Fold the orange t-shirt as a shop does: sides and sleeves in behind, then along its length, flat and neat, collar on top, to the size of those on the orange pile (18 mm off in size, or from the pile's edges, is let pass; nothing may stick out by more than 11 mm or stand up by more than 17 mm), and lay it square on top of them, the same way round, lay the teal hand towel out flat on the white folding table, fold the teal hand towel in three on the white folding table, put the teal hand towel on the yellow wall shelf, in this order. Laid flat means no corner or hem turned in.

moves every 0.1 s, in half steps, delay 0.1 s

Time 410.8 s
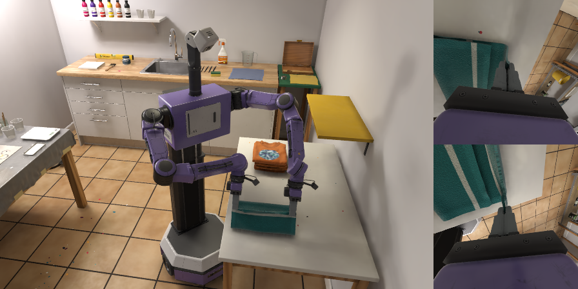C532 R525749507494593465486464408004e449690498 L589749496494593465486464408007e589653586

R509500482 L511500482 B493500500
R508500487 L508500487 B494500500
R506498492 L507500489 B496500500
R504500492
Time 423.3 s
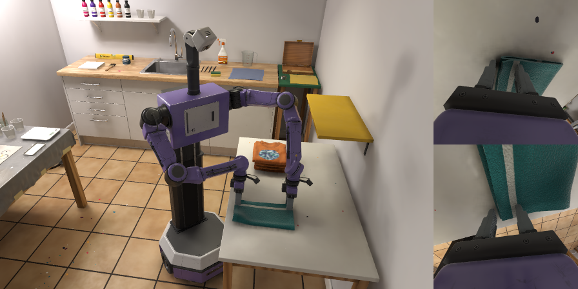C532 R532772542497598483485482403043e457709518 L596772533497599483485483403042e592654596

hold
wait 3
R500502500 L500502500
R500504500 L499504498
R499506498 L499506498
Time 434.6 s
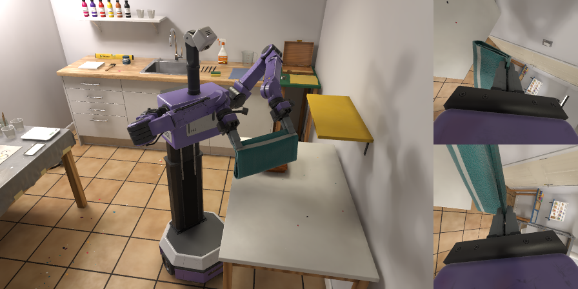C532 R527660497536562430528421445008e435640495 L584660527536562430529421445007e575610647

B507500560
R501498502 L501500504 B508500567
R501498502 B508501573
B509501579
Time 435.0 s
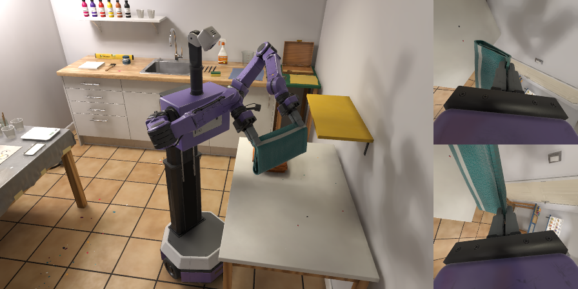C532 R547660506547562437537421450008e457640489 L599660545547562437537421451007e570610662

B509501582
R501500502 B510501584
B510501585
B510501586
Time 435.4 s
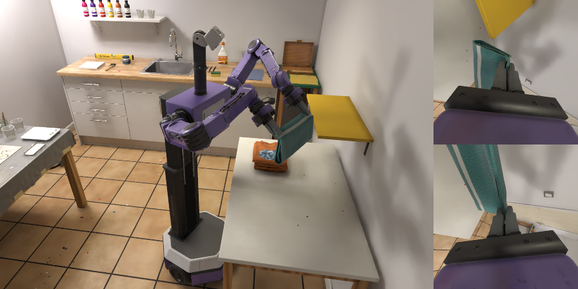C532 R572660524560562449547421460008e488640487 L614660575560562450548421461007e558610682

B510501584
L499498503 B509501581
B509501576
B508501572
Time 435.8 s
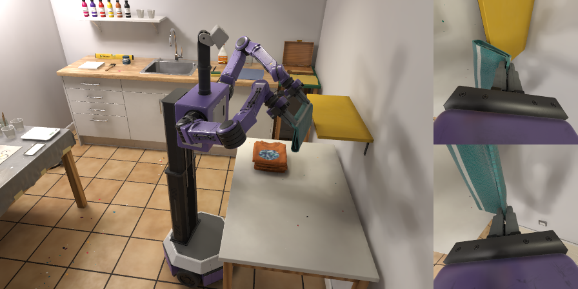C532 R593660549570562465556421473008e520640492 L621660607571562465556421473007e542610698

B508501565
L499500498 B506501557
B505500548
B504500540
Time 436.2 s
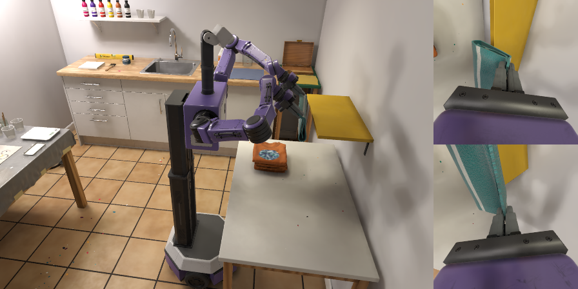C532 R605660571576562479560421484008e544640502 L622660634576562479560421484007e527610709

R497498497 L499498496 B504500531
B503500521
R499500496
R498500494 L501500496
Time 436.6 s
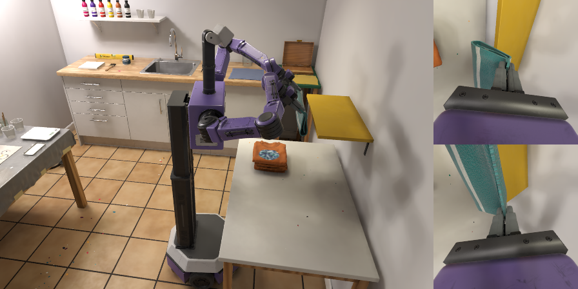C532 R609660583577562486561421490008e555640508 L620660647578562487561421490007e519610712

L499498496
hold
hold
hold
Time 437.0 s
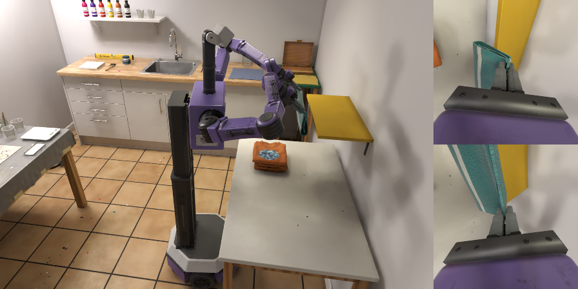C532 R609660582578562487561421490008e556640508 L620660647578562487561421490007e518610712

hold
L500500500
hold
hold
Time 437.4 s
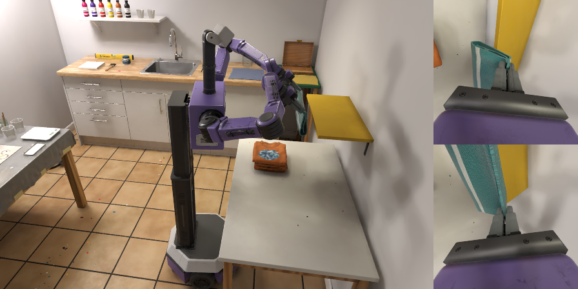C532 R609660583577562487561421490008e555640508 L620660647578562487561421490007e518610712

hold
hold
hold
hold
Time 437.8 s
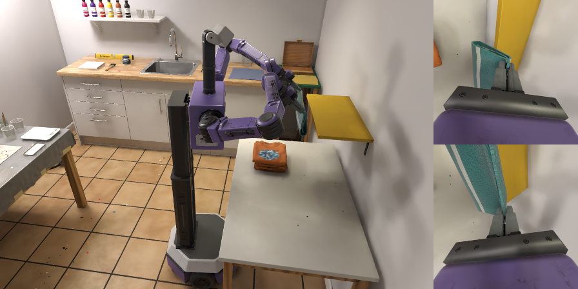C532 R609660583577562487561421490008e555640508 L620660647578562487561421490007e518610712

hold
hold
hold
hold
